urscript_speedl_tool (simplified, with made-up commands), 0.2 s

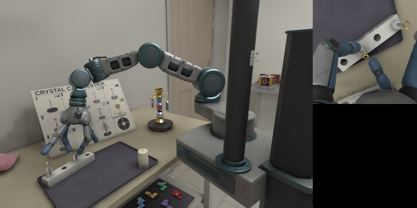R -320 339 620, -11 95 -29, -94 0 34, 28, tips 0 -23 158, 124 0 138, 0 24 157, -124 0 138. Base. Camera 421, -1 28 96, 100 4 0

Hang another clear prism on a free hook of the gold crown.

speedl(in_tool([-0.029, 0.000, 0.083, 0.00, 0.00, 0.00]), a=5)
rq_move(210)
set_thumb([0.000, 0.000, 0.000])
set_index([0.000, 0.000, 0.000])
set_middle([0.000, 0.000, 0.000])
set_ring([0.000, 0.000, 0.000])
set_base([0.000, 0.000, 0.00])
